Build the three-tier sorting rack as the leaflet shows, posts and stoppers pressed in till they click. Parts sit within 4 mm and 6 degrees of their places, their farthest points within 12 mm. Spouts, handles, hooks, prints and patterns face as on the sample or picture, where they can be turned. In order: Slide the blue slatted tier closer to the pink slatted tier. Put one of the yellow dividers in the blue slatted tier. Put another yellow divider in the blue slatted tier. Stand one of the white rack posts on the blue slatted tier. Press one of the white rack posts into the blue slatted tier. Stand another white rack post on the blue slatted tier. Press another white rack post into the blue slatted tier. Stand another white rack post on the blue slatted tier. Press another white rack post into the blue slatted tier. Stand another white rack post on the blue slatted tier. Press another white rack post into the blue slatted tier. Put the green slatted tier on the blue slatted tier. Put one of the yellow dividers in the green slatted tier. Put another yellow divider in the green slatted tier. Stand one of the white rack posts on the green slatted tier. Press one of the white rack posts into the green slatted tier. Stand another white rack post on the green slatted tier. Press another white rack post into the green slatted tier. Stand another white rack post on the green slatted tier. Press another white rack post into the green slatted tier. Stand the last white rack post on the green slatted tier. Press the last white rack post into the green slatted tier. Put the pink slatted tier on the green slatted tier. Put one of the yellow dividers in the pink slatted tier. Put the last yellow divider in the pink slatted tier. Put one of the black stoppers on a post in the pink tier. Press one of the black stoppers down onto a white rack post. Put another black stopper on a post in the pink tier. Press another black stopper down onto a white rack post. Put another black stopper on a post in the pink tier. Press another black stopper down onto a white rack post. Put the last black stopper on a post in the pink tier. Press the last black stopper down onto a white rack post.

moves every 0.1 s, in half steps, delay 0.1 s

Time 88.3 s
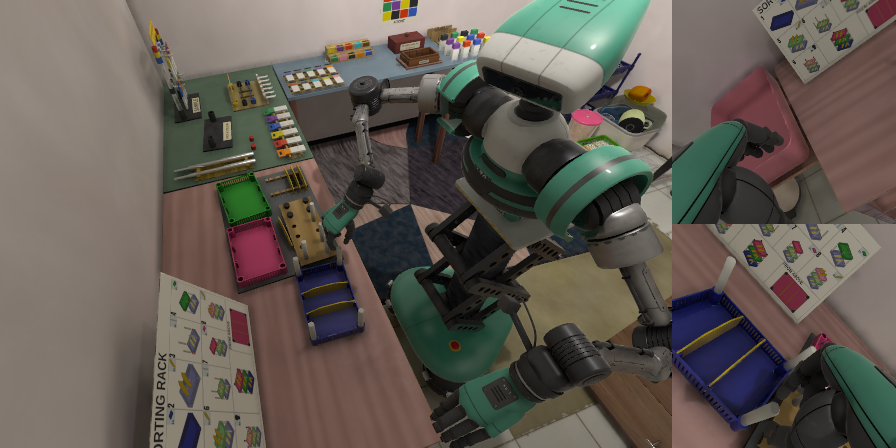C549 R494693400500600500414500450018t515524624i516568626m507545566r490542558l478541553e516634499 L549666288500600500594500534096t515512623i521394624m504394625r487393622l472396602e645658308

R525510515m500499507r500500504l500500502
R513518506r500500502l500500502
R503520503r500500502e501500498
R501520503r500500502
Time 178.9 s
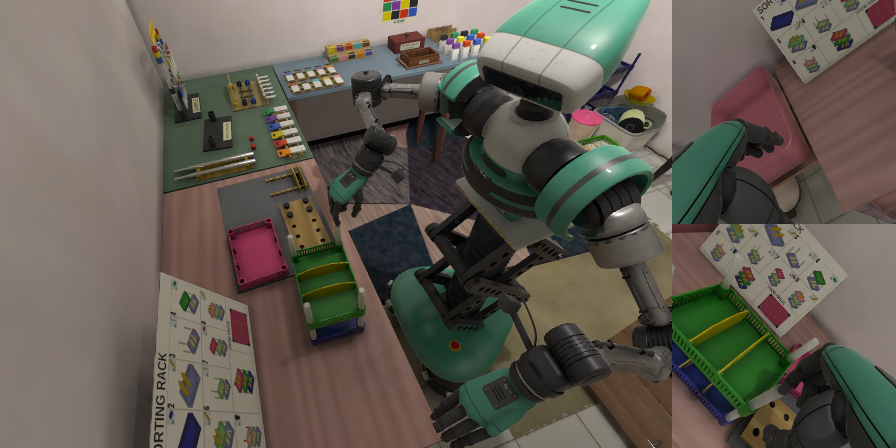C549 R499668403499600500414499449021t515522624i515574627m506543574r490540566l479539560e517630502 L549666288500600500594500534096t515512623i521394624m504394625r487393622l472396602e645658308

R500482500i500497498
R500488500
hold
R500500500
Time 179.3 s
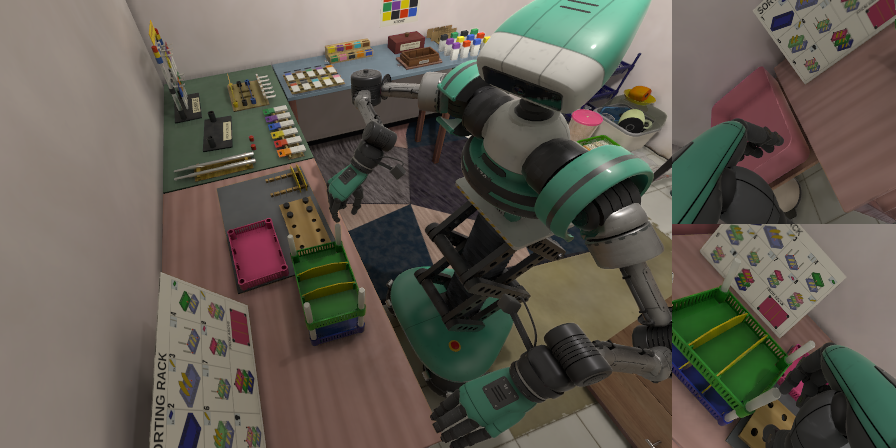C549 R499665403500600500414500449021t515522624i515572625m506543574r490540566l479539560e516629501 L549666288500600500594500534096t515512623i521394624m504394625r487393622l472396602e645658308

hold
hold
Rt500499500
Rt500494501i501507501m500500506
Rt500484502i500518502m499505525
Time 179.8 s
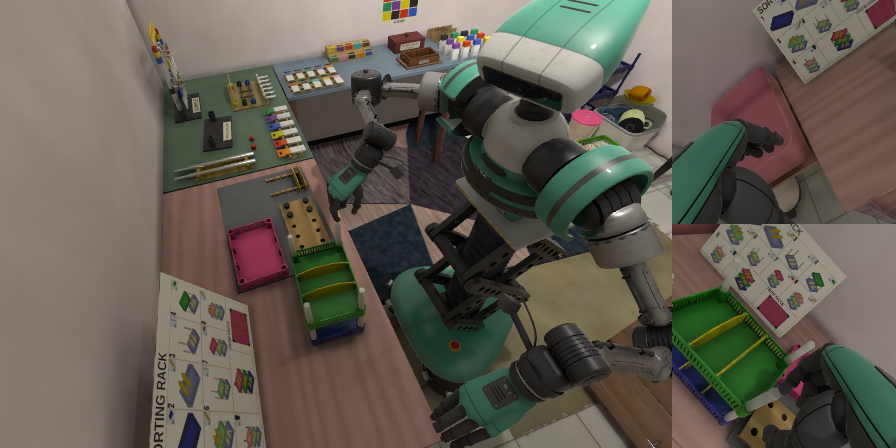C549 R499665403500600500414500449021t515522624i515572625m506543574r490540566l479539560e516629501 L549666288500600500594500534096t515512623i521394624m504394625r487393622l472396602e645658308

Rt500474500i506527500m498530544
Rt500473498i505524498m500552541
Ri506514497m501551523
Rt500491498i504506499m502534506
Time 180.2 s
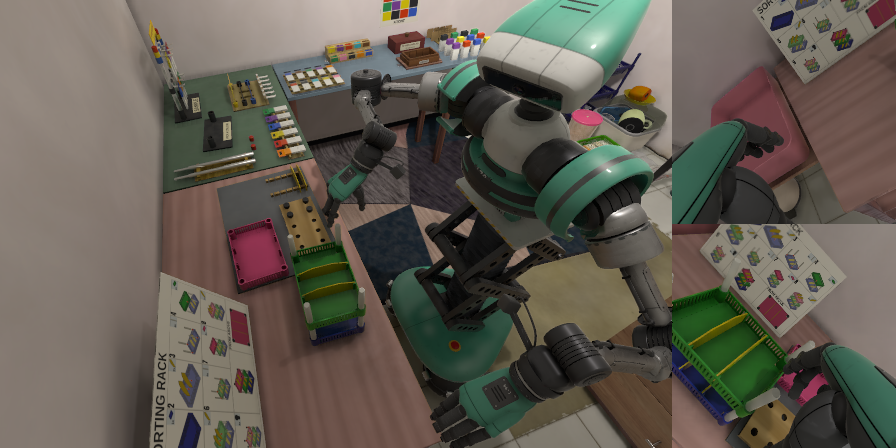C549 R499665403500600500414500449084t515493624i520602625m505582624r490540566l479539560e516629501 L549666288500600500594500534096t515512623i521394624m504394625r487393622l472396602e645658308

Rm501516500
Ri501501500
R500496500t500503501i500492501m500495500
R497488501t500509501i500487501m500488500
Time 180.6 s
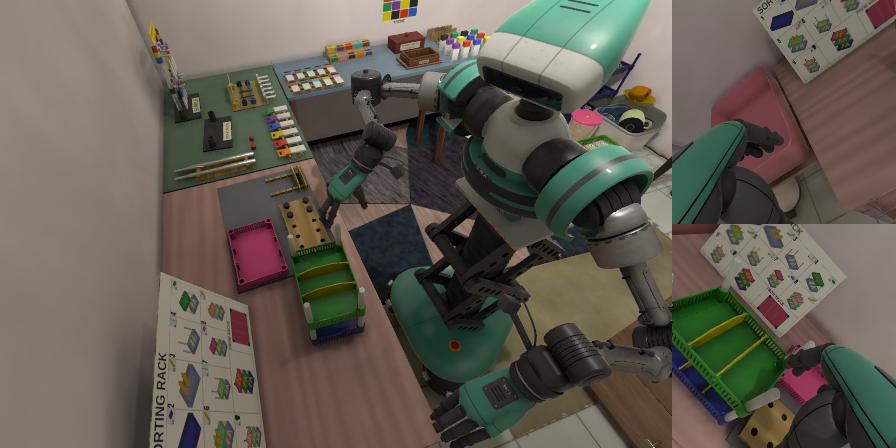C549 R499665403500600500414500449096t515488623i523603625m506604625r490540566l479539560e516629501 L549666288500600500594500534096t515512623i521394624m504394625r487393622l472396602e645658308

R488482504499502502500t500511501i500487500m500488500
R461488514496504505500t500512500i500489500m500489500
R435500523495506509500t500511500i500488500m500488500
R416522529494508511500t500512500i500488500m500488500
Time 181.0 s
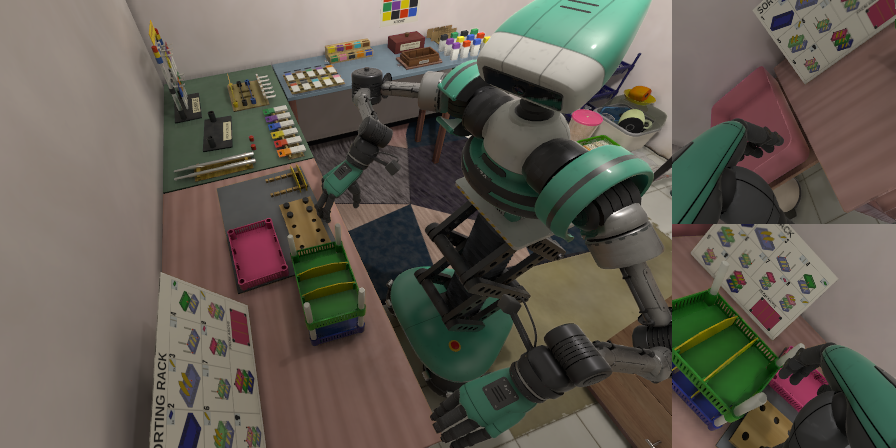C549 R493663405498600499413497450072t515502624i523588625m506590626r490540566l479539560e517628502 L549666287500600500594500534096t515512623i521394624m504394625r487393622l472396602e645658308

R411540531494508511500t500513500i500488500m500488500e516510529
R416556531494508511500t500511500i500488500m500488500
R421564528494508511500t500510500i500488500m500488500
R425570528494508511500t500510500i500489500m500487500
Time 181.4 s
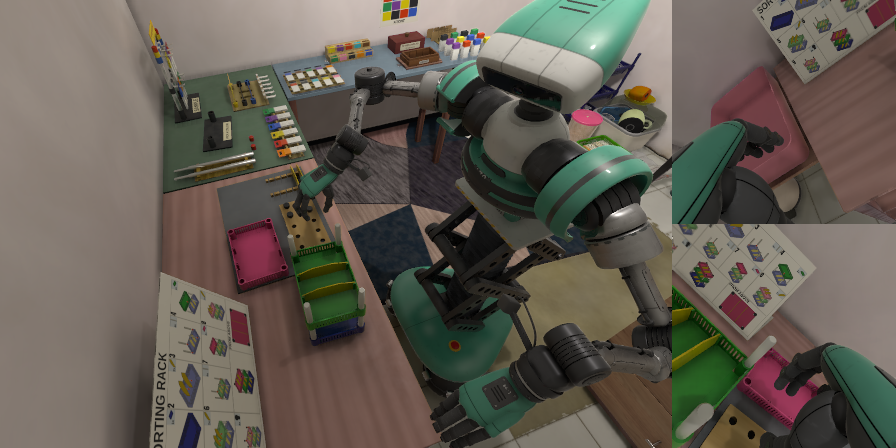C549 R476671411490599496411489456042t515516624i523572626m506574626r490540566l479539560e520631508 L549666288500600500594500534096t515512623i521394624m504394625r487393622l472396602e645658308

R425572528496508511500t500510500i500495500m500494500
R423572527496508511500t500510500i500496500m500494500
R424572525495506509500t500503499i500496499m500496499
R428574526495506509500t500500499i500499500m500499500
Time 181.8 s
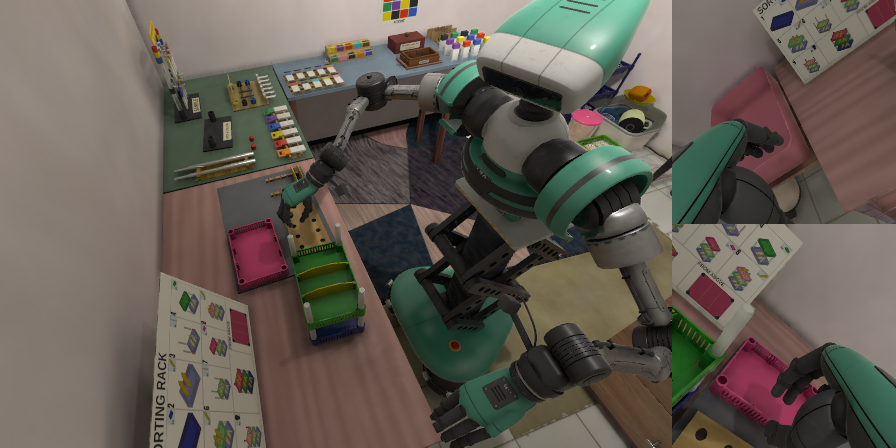C549 R460686416483598493410482461021t515528625i523563626m506564626r490540566l479539560e522636509 L549666288500600500594500534096t515512623i521394624m504394625r487393622l472396602e645658308

R433574524497506509500t500501500i500499500m500499500e500524487
R445574519497506509500t501510498i500496499m500495498r500500498l500500499e498524482
R458566513497504508500t500499501i501500500m500499500r500500499l500499500
R474550508498504506500t500501500i500501500m500501500r500500501
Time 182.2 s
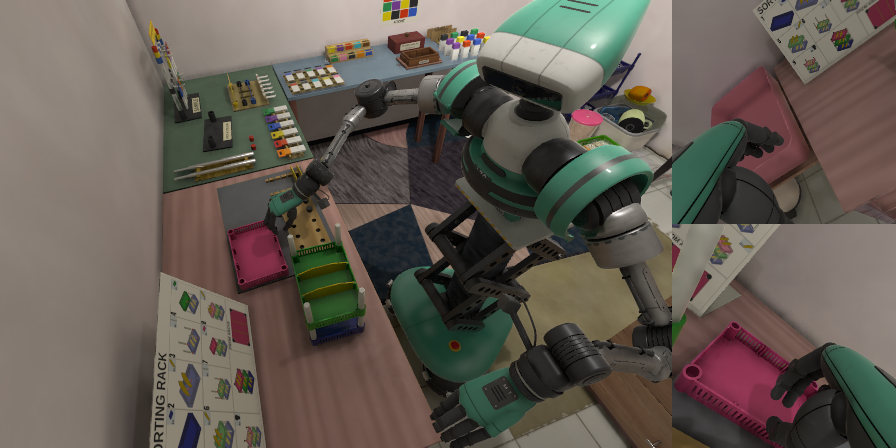C549 R446701421478597492409476465012t515533623i524560625m506560624r490540565l479539559e522641506 L549666288500600500594500534096t515512623i521394624m504394625r487393622l472396602e645658308

R484528505t500498501i500503501m500503501r500500501l500500501
R493512502t500501500
hold
hold
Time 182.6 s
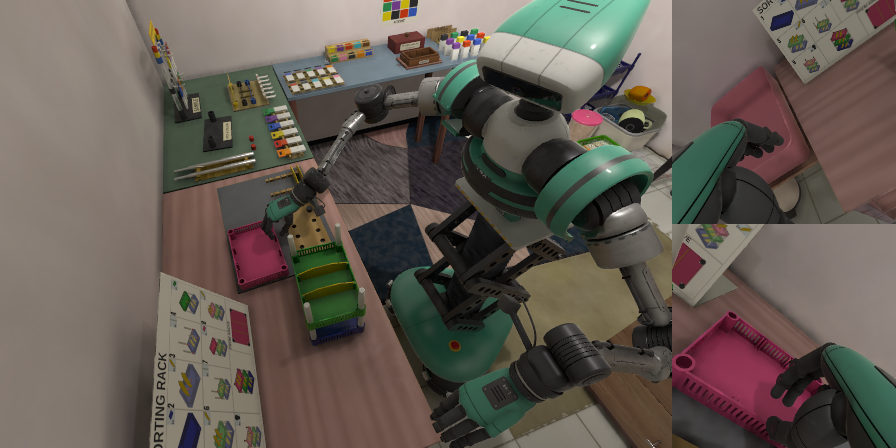C549 R443706422476597492409474466017t515531624i524563626m506562625r490540566l478539560e522644504 L549666288500600500594500534096t515512623i521394624m504394625r487393622l472396602e645658308

R501508496
R500520494498498499500
R500532494
R499536496
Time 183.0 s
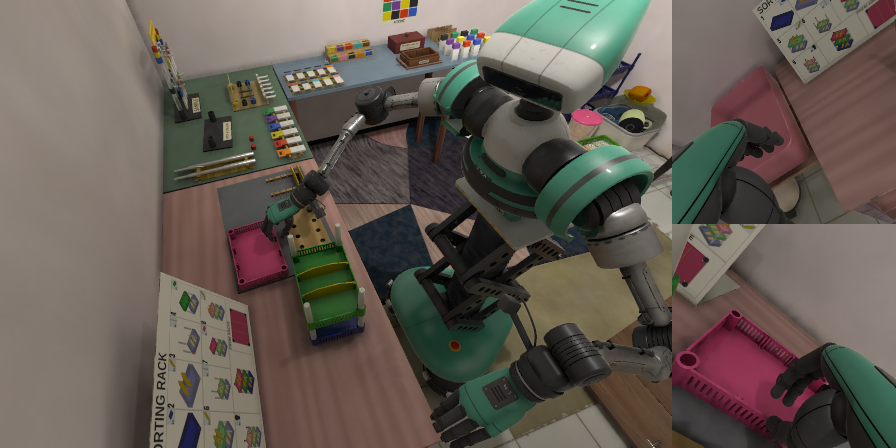C549 R443709421476597491410474466017t515531624i524563626m506562625r490540566l478539560e522645504 L549666288500600500594500534096t515512623i521394624m504394625r487393622l472396602e645658308

R501536498499500502500
R500530500
R500526500
R501520498
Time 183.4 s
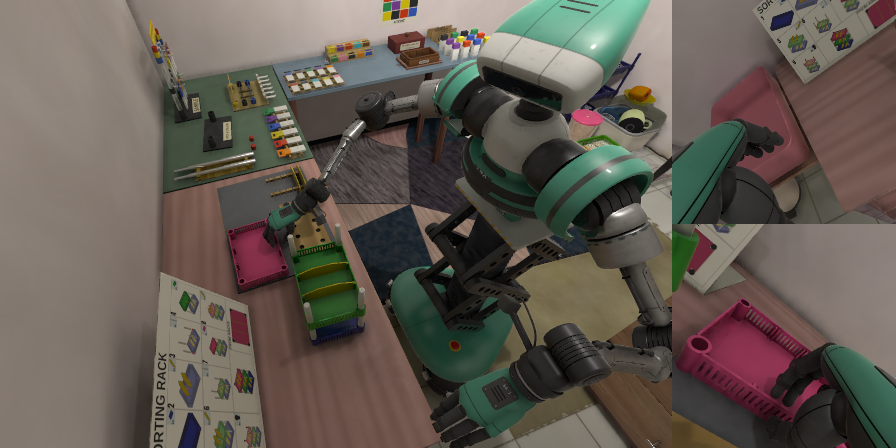C549 R443716421475596491410474466017t515531624i524563626m506562625r490540566l478539560e522649502 L549666288500600500594500534096t515512623i521394624m504394625r487393622l472396602e645658308

R500514500
hold
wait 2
Rt500504500i500494500m500495500
R500500500
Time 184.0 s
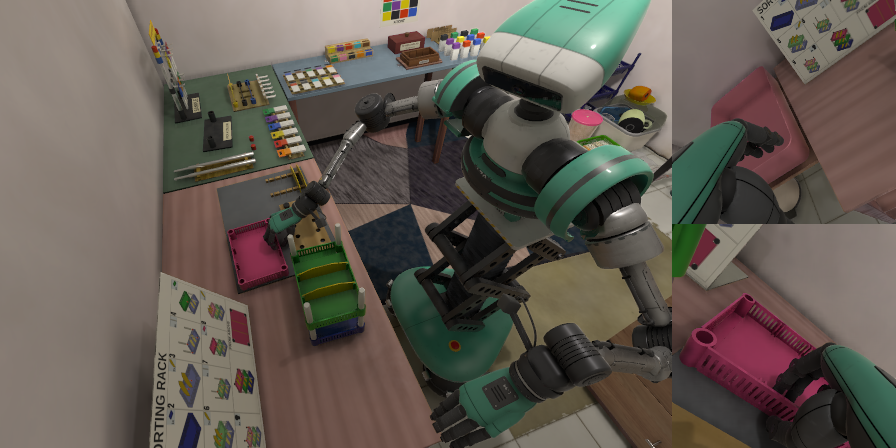C549 R443718420475596491410474466017t515531624i524563626m506562625r490540566l478539560e522650501 L549666288500600500594500534096t515512623i521394624m504394625r487393622l472396602e645658308

Ri500493500m500495500
Rt500503501i500493500m500495500
Rt500503500i500493499m500495500
Rt500504500m500495500
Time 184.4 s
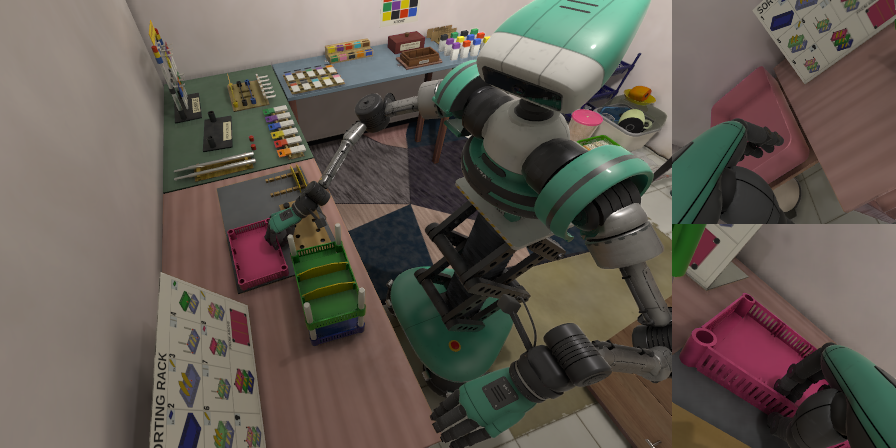C549 R443719420475596491410474466006t515535624i524555626m506556625r490540566l478539560e522650501 L549666288500600500594500534096t515512623i521394624m504394625r487393622l472396602e645658308

Rt500504500m500496500
Rt501511496i498494498m500496497r500501499l501500499
Rt502521492i497490496m499492495r500500497l501500497
Rt503528486i496485493m499489492
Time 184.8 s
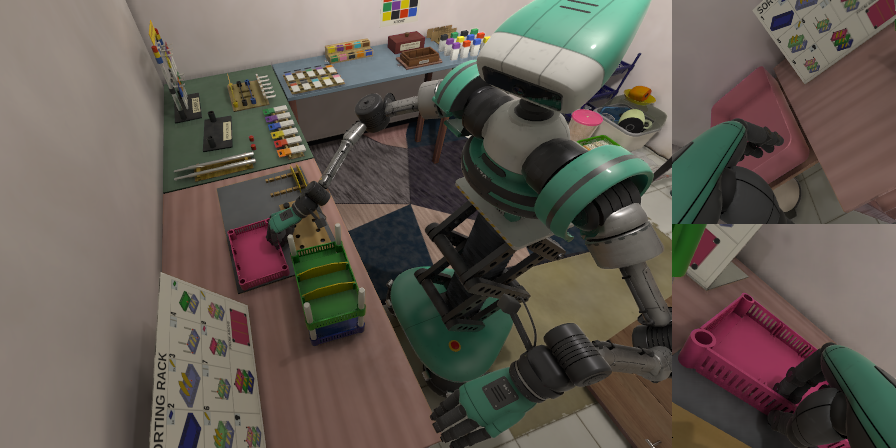C549 R443719420475596491410474466000t515538624i524551626m506552625r490540565l479539559e522650501 L549666288500600500594500534096t515512623i521394624m504394625r487393622l472396602e645658308

Rt503526487r500500497l501500497
Rt503527488m499487493r500500497l501500497
R502500501i493489495m498485492r500500497
Rt504527488r500500497l500500498
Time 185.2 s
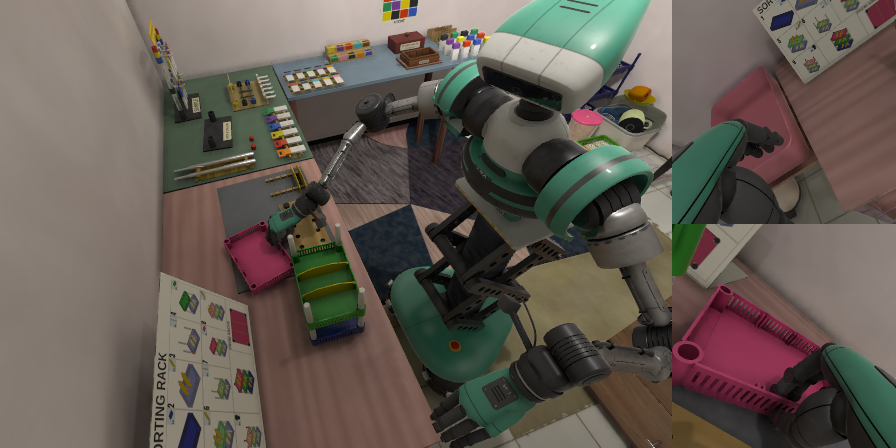C549 R443719420475596491410474466000t515539624i527548624m507553625r490540561l479539555e522650501 L549666288500600500594500534096t515512623i521394624m504394625r487393622l472396602e645658308

R500500500t505527488r500501497l500500498
Ri495487494l500501498
R500500500
Ri494486494m502487493r500501498l500501498
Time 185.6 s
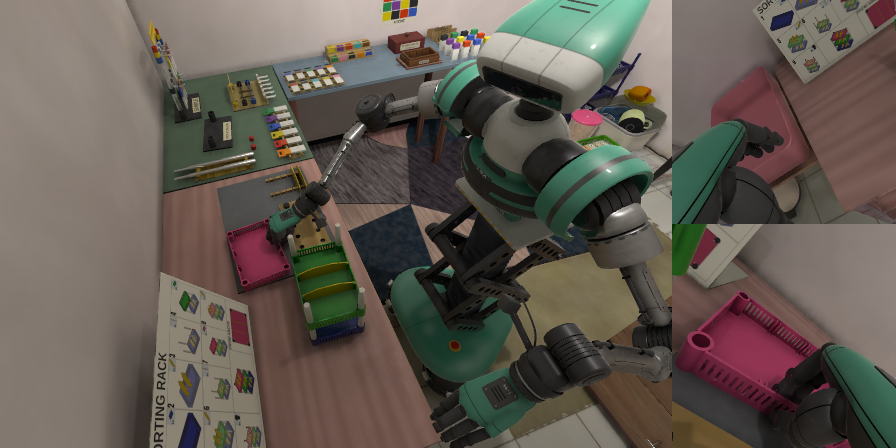C549 R443719420475596491410474466000t515539624i526550625m503552625r490540558l479540553e522651501 L549666288500600500594500534096t515512623i521394624m504394625r487393622l472396602e645658308

hold
hold
Ri502484493r499501499l501498502
Rm503489493
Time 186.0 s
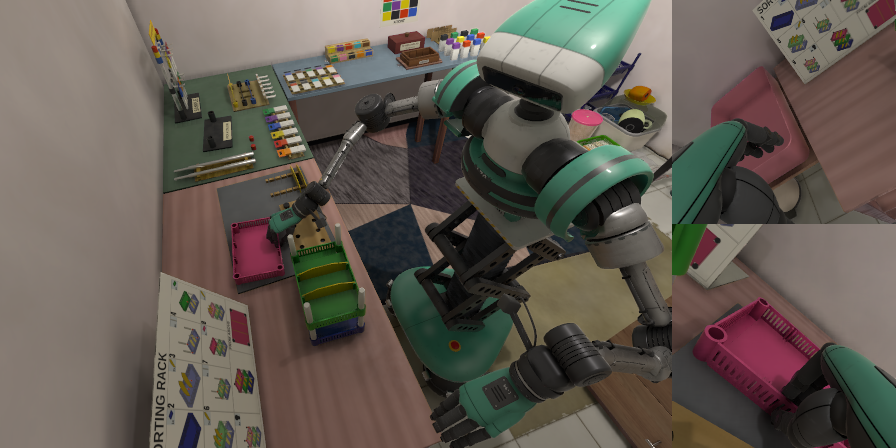C549 R443719420475596491410474466000t513539624i517552626m502550624r490541557l479540551e522651501 L549666288500600500594500534096t515512623i521394624m504394625r487393622l472396602e645658308

Ri503483493
Ri503484493l501499502
Rt503527488i502487495
Rm497491495
